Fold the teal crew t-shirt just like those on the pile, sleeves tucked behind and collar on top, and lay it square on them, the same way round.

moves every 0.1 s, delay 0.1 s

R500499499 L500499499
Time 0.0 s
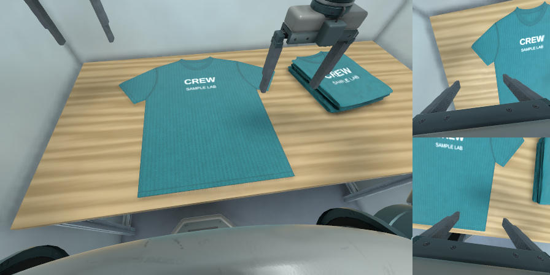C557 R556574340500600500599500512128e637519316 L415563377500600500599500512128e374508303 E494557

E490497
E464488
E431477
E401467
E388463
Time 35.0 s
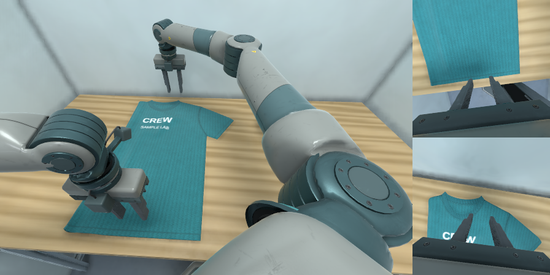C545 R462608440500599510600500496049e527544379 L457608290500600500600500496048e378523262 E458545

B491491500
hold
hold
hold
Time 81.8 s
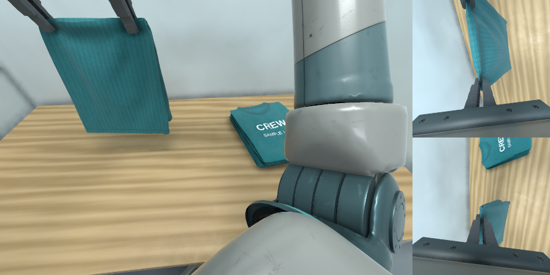C545 R459524367502588547496547412008e544475348 L408524369502588547496547412008e392504267 E458545

B499500424
B499500420
B499500418
B498499417
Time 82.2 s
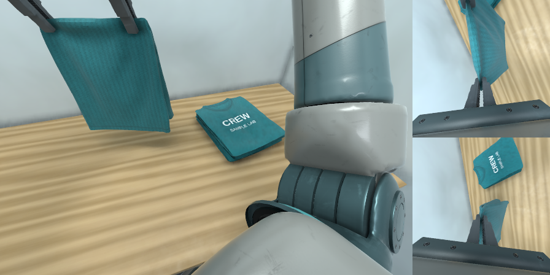C545 R459524367502588547496547412008e545475348 L408524369502588547496547412008e392504267 E458545

B498500416
B498500418
B499500421
B499499425
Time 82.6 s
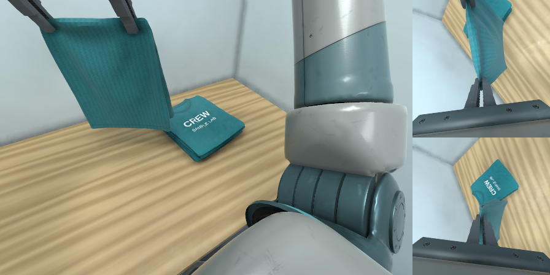C545 R459524367502588547496547412008e544475348 L408524369502588547496547412008e392504267 E458545

B499499430
B499500437
B499500444
B499500452
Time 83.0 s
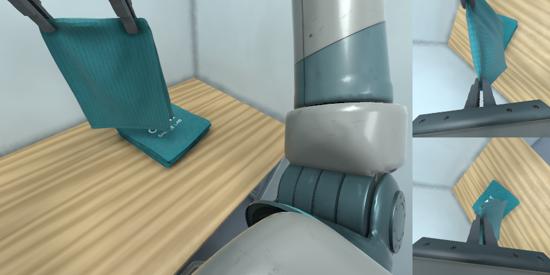C545 R459524367502588547496547412008e543475348 L408524369502588547496547412008e391504265 E458545

B499500461
B499500471
B500500482
B500500492
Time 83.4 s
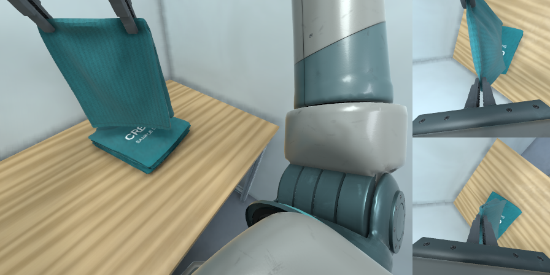C545 R459524367502588547496547412008e541475349 L408524369502588547496547412008e390504264 E458545

hold
hold
hold
hold
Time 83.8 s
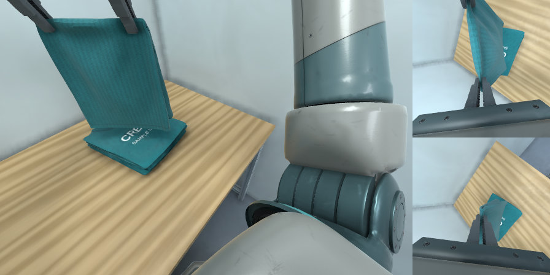C545 R459524367502588547496547412008e541475349 L408524369502588547497547412008e391504263 E458545

hold
hold
hold
hold
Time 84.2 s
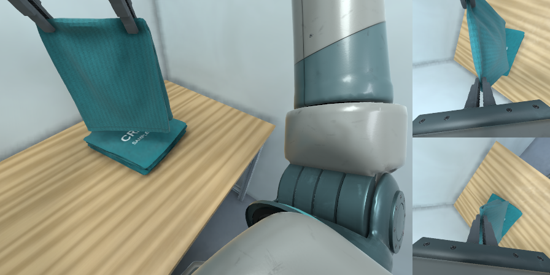C545 R459524367502588547496547412008e541475349 L408524369502588547496547412008e391504263 E458545

hold
hold
hold
hold
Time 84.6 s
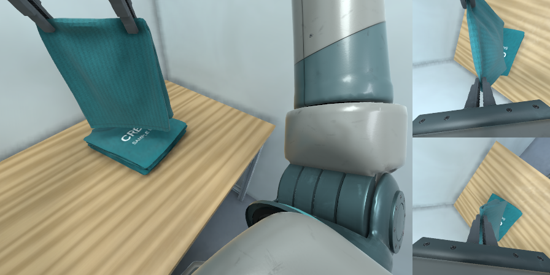C545 R459524367502588547496547412008e541475349 L408524369502588547496547412008e391504263 E458545

hold
hold
E505500
E526500
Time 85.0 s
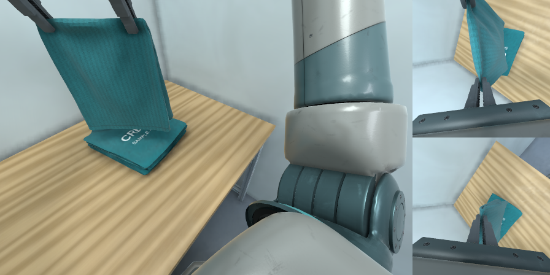C545 R459524367502588547496547412008e541475349 L408524369502588547496547412008e391504263 E458545

E557500
E585500
E597500
E586500
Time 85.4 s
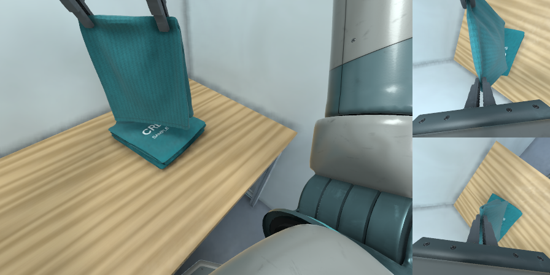C545 R492524373513588545476547415008e567475337 L443524387513588545476547415008e401504288 E471545

E557500
hold
hold
hold
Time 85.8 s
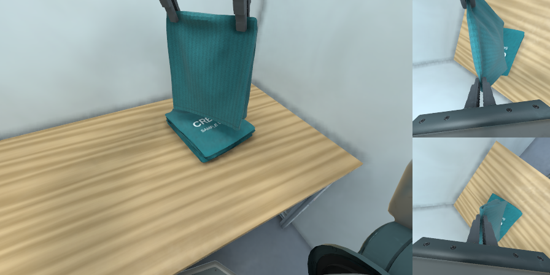C545 R527524372523588541456547424008e591475318 L483524397523588541456547423008e418504312 E486545

hold
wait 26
R499497500 L499498499
R498496501500498499500 L499496499501499500500
R498496504501497499500 L498496500501497500500
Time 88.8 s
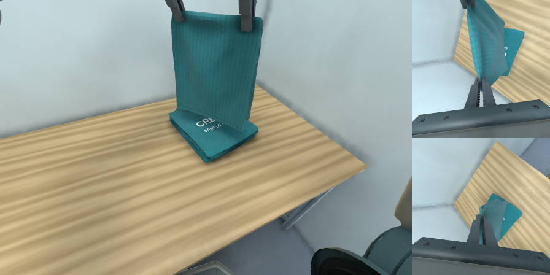C545 R528524372524588541455547424008e591475317 L484524397524588541456547424008e419504312 E486545

R498497506501496499500 L496497500501496500500
R498498510501495500500 L494498501501495499500
R498499512501494500500 L493499502501494499500
R498499516502492499500 L491499503502492499500
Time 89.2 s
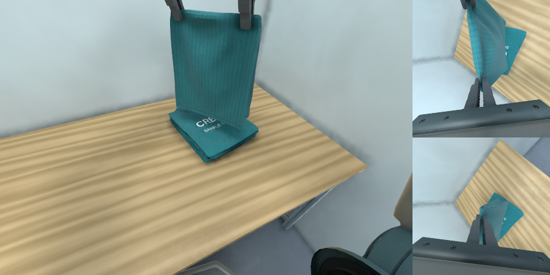C545 R527523375522588542460548422008e592476318 L483523398522588543460548422008e418503312 E486545

R497499518503491499500 L490499503502491499500
R497499521503489499500 L489499504502489499500
R496499523503488499500 L488499504502488499500
R495499526503487499500 L488500505503487499500
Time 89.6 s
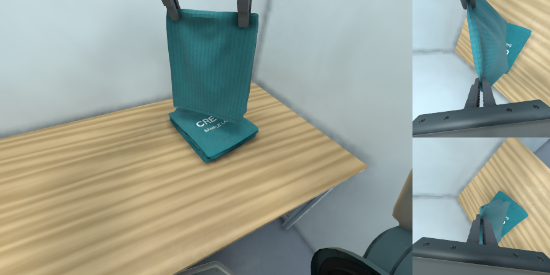C545 R526523382518587547470550419008e593479320 L479523400518587547470550419008e417503311 E486545

R494499530503486499500 L487500506503486499500
R493499533504485499500 L486499507504485499500
R491500535504484499500e500512511 L485499508504485499500
R491500536504484500500 L485499508504484500500
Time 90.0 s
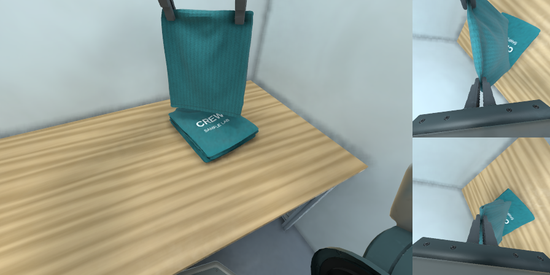C545 R524523392511585552483553417008e594482324 L475524402511585552483553417008e416503310 E486545

R490500537504484500500 L485500509504484500500
R489500537505484500500 L486500509504483500500
R488500537505484500500 L486500509504483500500e506496499
R487500537505484500500 L486500509504484500500
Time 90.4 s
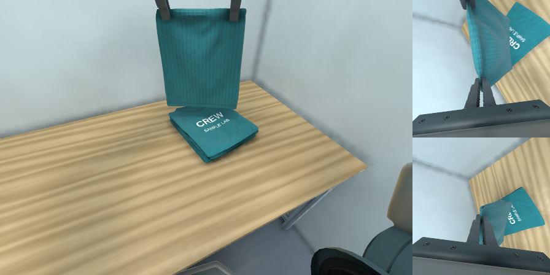C545 R521524405501583556498556417008e593487327 L471524405501583556498556417008e417502310 E486545

R486500537505484500500 L487500509504484500500
R485500537505484500500 L488501510504485500500
R484501537505484500500 L488501510504485500500
R484501537505485501500 L488501511504485501500
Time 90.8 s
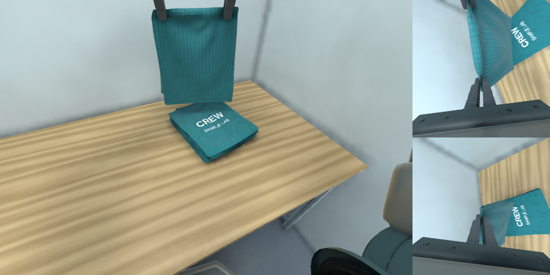C545 R516525417491580559512560421008e592492332 L467525409491580559512560421008e419501310 E486545

R483501536505485501500 L488501511504485501500
R482501535505486501500 L489502511505485501500
R482502535505486501500e483516516 L489503511505486501500
R481503535504486501500e481516516 L488503512505486501500
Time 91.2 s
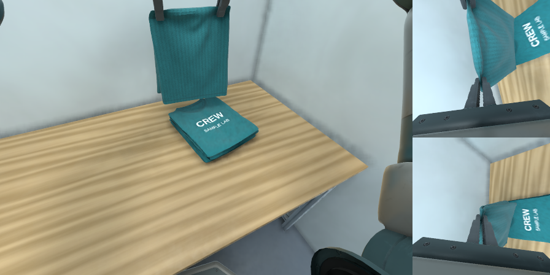C545 R511526429481577560524563426008e588497337 L464526413480577560524563427008e424501311 E486545

R480504534504486501500 L488505512504487501500
R480505532504487502500 L489505512504487502500
R481506529504489502500 L490506511503488502500
R482505526504490502500 L490505510503489502500
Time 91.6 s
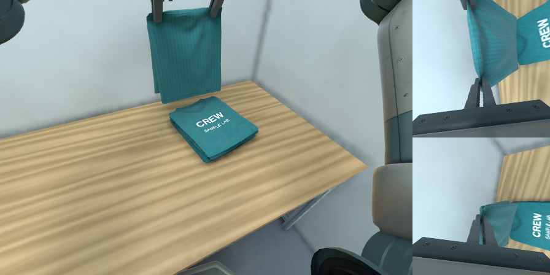C545 R505528440471575559533566433008e582502341 L460528418470574560533567433008e429502313 E486545

R484504524504491501500 L491504509503491501500
R484504521504491501500 L491504508503492501500
R486503519503492501500 L492504507503493501500
R487504516503494502500 L493504506502493501500
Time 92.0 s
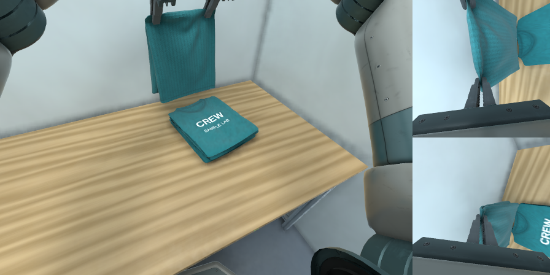C545 R500530447464573558539569438008e576507345 L458530421464573559538569438008e434504315 E486545

R489503514502495501500 L494503506502494501500
R491502511502496501500 L495502504502495501500
R492500508502496501500 L495501503502496501500
R493500505 L496501502
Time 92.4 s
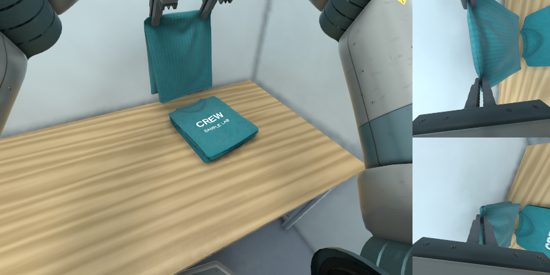C545 R497531452460571557541570442008e571510347 L456531423460571557541570442008e437505315 E486545

R495500503501498500500
hold
R498499500501499500500 L499499499500499500500
hold
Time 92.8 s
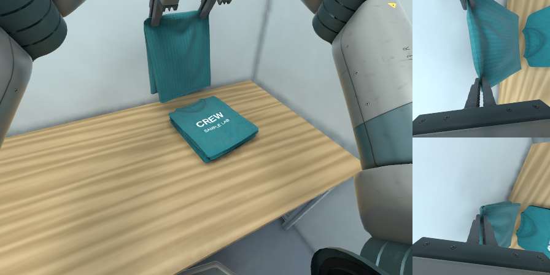C545 R496531453459571557542571443008e570510347 L456531424459571557542571443008e438506316 E486545

L499499498
hold
hold
hold
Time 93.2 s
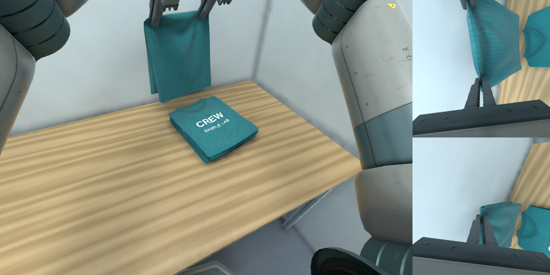C545 R496531454458570557542571443008e570511347 L456531424458571557542571443008e439506316 E486545

hold
R499498497 L498499497
hold
R499498497
hold
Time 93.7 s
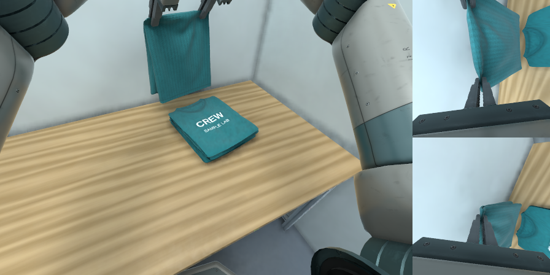C545 R496531453458570557542571443008e570511347 L455531424458571557542571443008e439506316 E486545

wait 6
R499501498 L499501498
R499504497 L499504498
R500510497 L499509497
R500514496 L500514497
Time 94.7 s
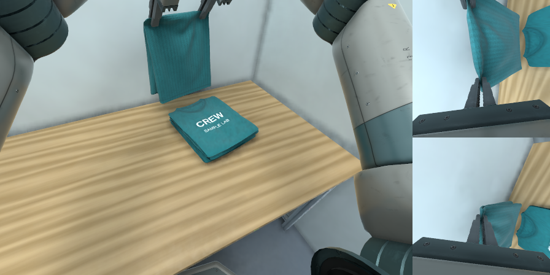C545 R496532453458570557542571443008e571511348 L455532424458571557542571443008e438507316 E486545

R501519496 L501519495e493508503
R503522494 L503522494e492509503
R506524489 L506524489e489508502
R509523484 L509524484
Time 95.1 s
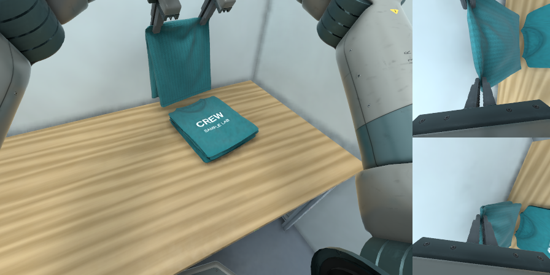C545 R497539452458570558542571443008e576514348 L456538423458571557542571443008e434508317 E486545

R513521479 L512522479
R515519475 L515520476
R517516473 L516517474
R518514472 L517515472
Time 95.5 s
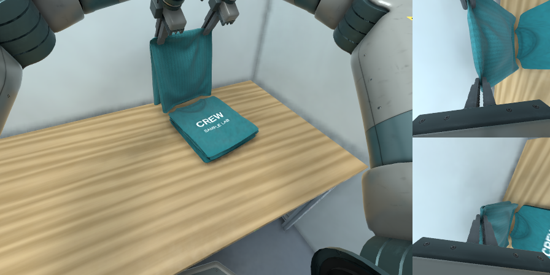C545 R501546447458570558541571443008e588516346 L460546417458570557542571443008e430510317 E486545

R518513472e530502491 L518513472
R517514473 L518513472
R517515473 L517515473
R516517474 L516517475e500503501
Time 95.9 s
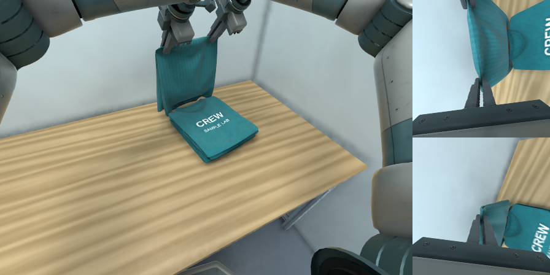C545 R507550439458570558541571443008e599516342 L466550409458570557542571443008e428510317 E486545

R516518475 L515518476
R515519476 L515519476
R515520476 L515520476
R515521477 L515522477
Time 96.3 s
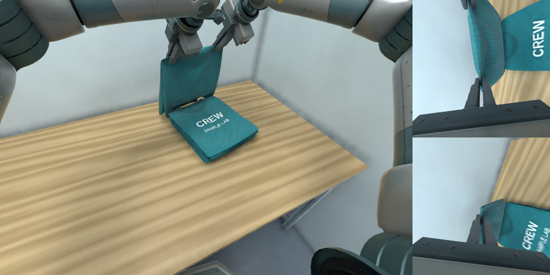C545 R512557431458570558541571444008e608519339 L472557402458570557542571443008e428511317 E486545

R514522479 L513522478
R512521480 L512521480
R510518483 L510519483
R508515486 L508515486
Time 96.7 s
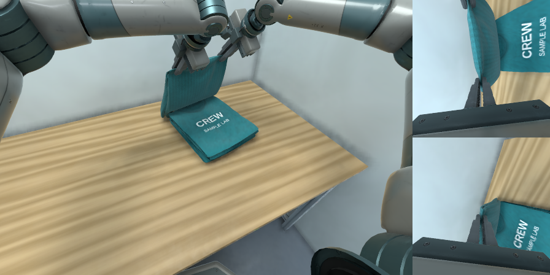C545 R517564425458570558541571443008e615523336 L476564395458571557542571443008e428514318 E486545

R505511489 L506511490
R504508492 L504507493
L502504495
hold
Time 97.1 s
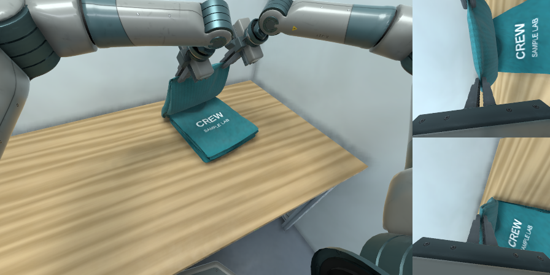C545 R519568422458570558541571443008e617524335 L478568393458571557542571443008e429515319 E486545

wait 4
L500499499
R499498499
hold
hold
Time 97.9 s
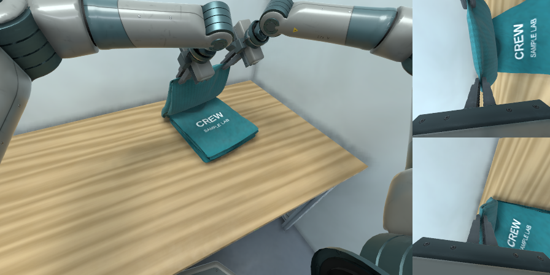C545 R519568422458570557542571443008e617524335 L479568392458571557542571443008e429515319 E486545

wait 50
R501500497 L501500497
R502502495 L502502495
R505505492 L504505492
R507508489 L506508489
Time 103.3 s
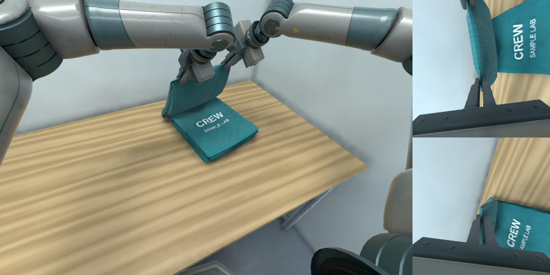C545 R519569421458570558542571443008e618525335 L479569391458571557542571443008e429516319 E486545

R509512485 L509512485
R511515482 L512515482e508506503
R514519478e517508489 L514519478e509506503
R516522476 L516522476e511506503
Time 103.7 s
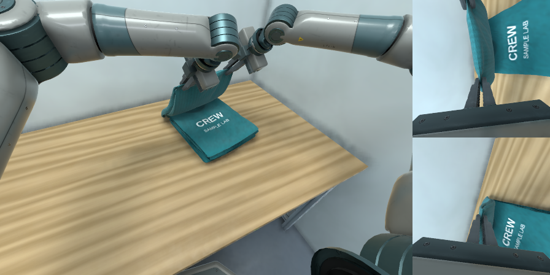C545 R523574416458570558541571443008e623527332 L483574387458571557542571443008e431517320 E486545

R517525473 L517525473e515499501
R518526472 L518527472e518499501
R519528472 L518527472e519502502
R519528472 L518528472
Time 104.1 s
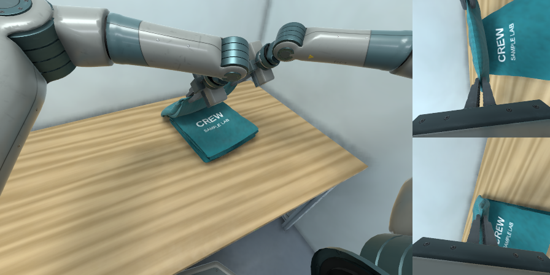C545 R529582408458570558541571444008e631531327 L489582379458570557542571443008e436517320 E486545

R518529472 L518529472
R518529472 L518530473
R517529473499500499500 L518529473
R518530473 L518530473
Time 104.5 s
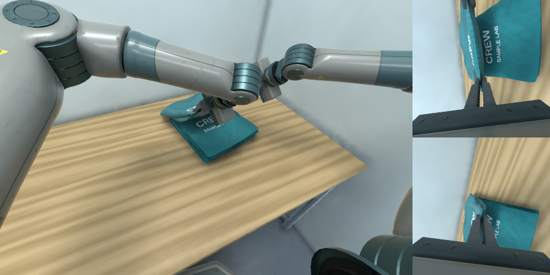C545 R535592400458570558542571443008e638537321 L495592370458570557542571443008e442521322 E486545

R517530474 L518530473
R517531474 L517531474
R516530474 L517530475
R516529475 L516529475
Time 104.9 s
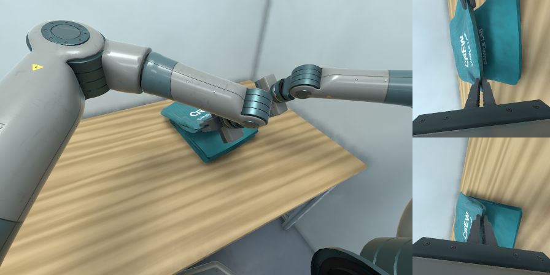C545 R541602392459571557542571443008e643543315 L500602363458570557542571443008e448528324 E486545

R515526477 L515527477e521517502
R513524480 L513524480
R510520483 L510520483
R508516486 L508516486
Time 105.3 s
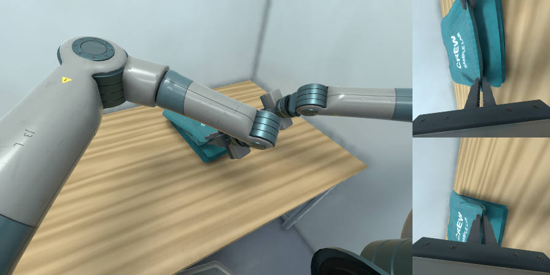C545 R545610386459571557542571443008e648548310 L505611356458570557542571443008e454533325 E486545

R506512489 L506512489
R504508492 L504508492
L502504495
hold
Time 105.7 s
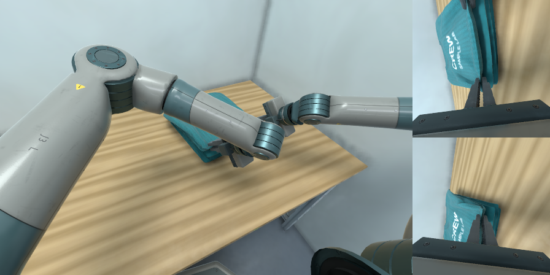C545 R547614383459571557542571443008e649549307 L507614354458570557542571443008e456536325 E486545

R500500498 L500500498
hold
hold
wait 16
R500500497500500500508 L500499497500500499508
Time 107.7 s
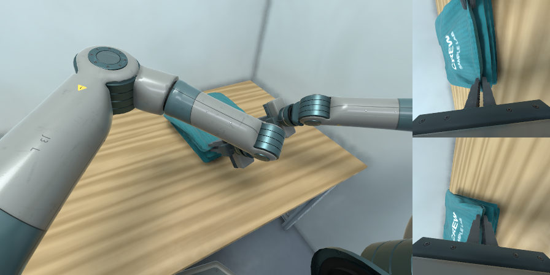C545 R547614383459571557542571443008e649549307 L507614354458570557542571443008e457536325 E486545

R501499496500500500516 L501499496500500500516
R502498495 L502498495
R503497494500500500503 L503498495500500500503
R504496494 L504496494
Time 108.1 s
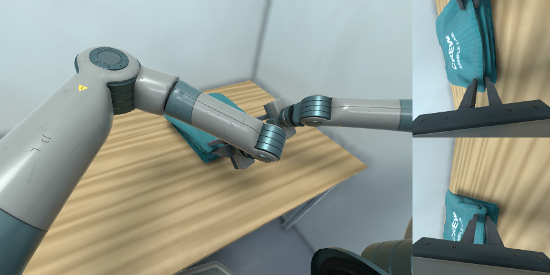C545 R548614382459571557542571443027e650550306 L508614353458571557542571443027e457536325 E486545

R504496493 L504496493
R503495492 L504495493
R503494492 L504495492
R505492490 L505492490499500499500e507489497
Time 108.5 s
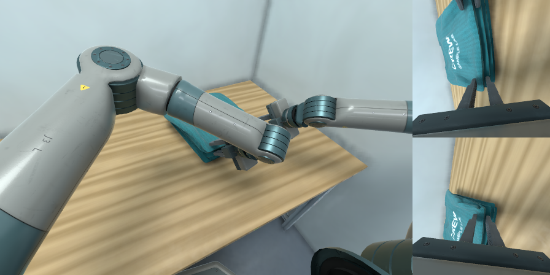C545 R549613380459571557542571443027e651550304 L509613351458571557542571443027e459536324 E486545

R508489488499500499500 L507489487e512479494
R508485487498500498500 L507485487497500498500e508476494
R506481488496500497500 L507481489496500497500
R503477493494500496500 L504477493494500496500
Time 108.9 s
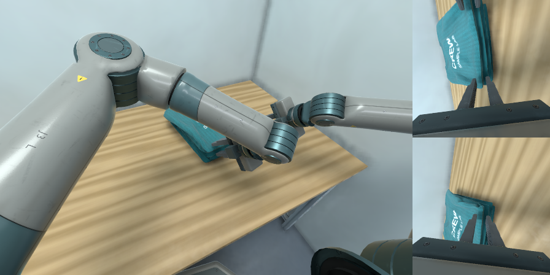C545 R552609377460572556543569441027e653549300 L511609347459573556543569441027e460529323 E486545

R501474497492500494500e494483510 L501474497493500494500
R499472500491500493500 L498472499491500493500
R498471500490500492500 L497471500490500492500
R497470500489500492500 L497471501489500492500e475481497
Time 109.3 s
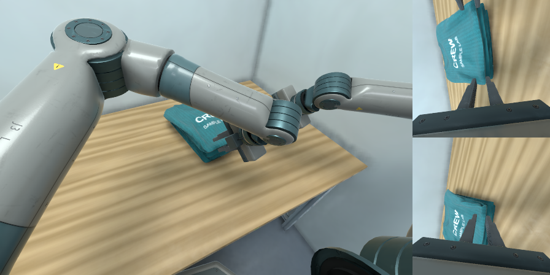C545 R552601377465580549547560435027e651544304 L512601347465580549547560435027e454525323 E486545

R497471501489500492500 L498472501489500492500e478475494
R497472502489500492500 L497473502489500493500e479477494
R496473503490500493500 L496473504490500493500e478484496
R494474505490499493500 L494474506491500493500
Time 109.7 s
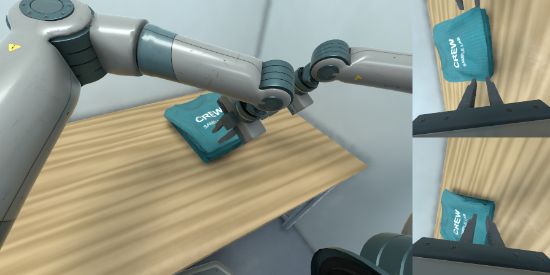C545 R552592377472588539552548429027e645536311 L511592348472588538552548429027e446517321 E486545

R492475508491500493500 L492475509491500493500
R490475511491500493500 L490476511491500493500
R488475514491500493500e469473527 L489476514491500493500
R487476516491500493500 L487477516491500493500
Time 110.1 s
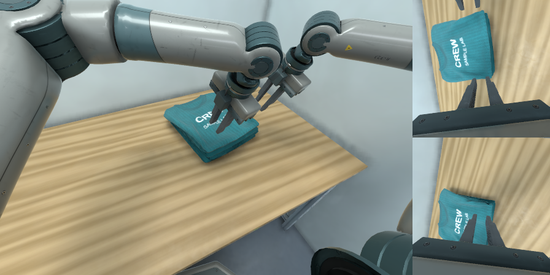C545 R549585381479593529555536425027e637528319 L509585351479593529555536425027e439516320 E486545

R485477518492500493500 L485477518492500494500
R484477520492500494500 L483478520492500494500
R482478521492500494500 L483479521492500494500
R482480521493500495500 L483481521493500495500
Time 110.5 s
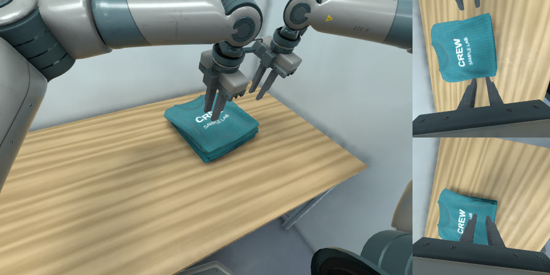C545 R545578387485597520557524422027e625521328 L504578358486597520557524422027e432516320 E486545

R483482520494500495500 L484483520494500495500
R485486517495500496500 L485485518495500496500
R488488514496500496500 L487488515496500497500
R491491511 L491491511497500498500
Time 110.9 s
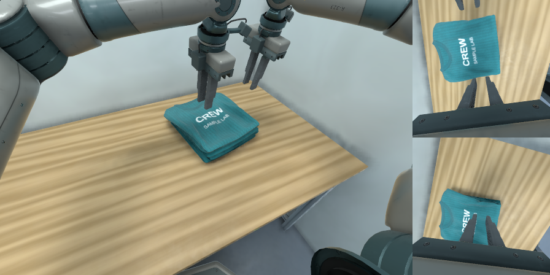C545 R540573393490599513558516420027e614516334 L499573364490599513558516420027e429517320 E486545

R493493508499500498500 L494494507
L496496503499500499500
hold
R499498499500500500500
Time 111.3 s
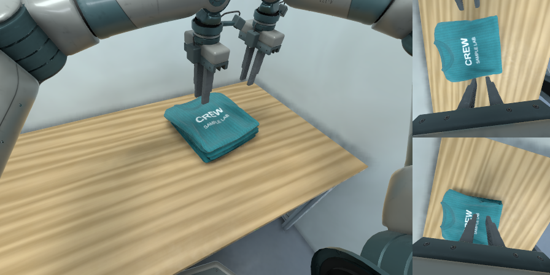C545 R538572396492599512559514420027e611515336 L498572366492599511558514420027e429517320 E486545

hold
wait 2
R499500503 L496500500501500500500
R499502508501500500500 L491502501
R499504515502500501500 L483504504502500501500
